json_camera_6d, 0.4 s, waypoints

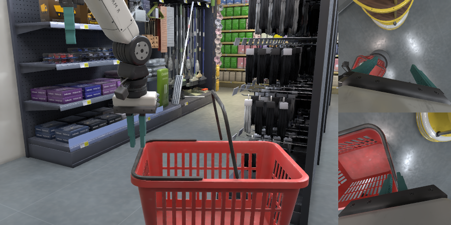R -88 83 856, 2 92 38, -100 -1 6, 17. L -288 -214 897, 1 98 22, -28 -21 94, 110. Camera 943, -1 -97 -22
{"right": {"position": [-0.088, 0.083, 0.856], "rotation": [-0.059, 0.383, -0.922, -0.998, -0.008, 0.061], "gripper": 0.017}, "left": {"position": [-0.288, -0.214, 0.897], "rotation": [-0.961, 0.071, -0.268, -0.277, -0.210, 0.938], "gripper": 0.110}}

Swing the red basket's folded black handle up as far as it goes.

{"right": {"position": [-0.088, 0.088, 0.859], "rotation": [-0.054, 0.387, -0.921, -0.998, -0.002, 0.058], "gripper": 0.017}, "left": {"position": [-0.288, -0.214, 0.897], "rotation": [-0.961, 0.071, -0.268, -0.277, -0.210, 0.938], "gripper": 0.110}}
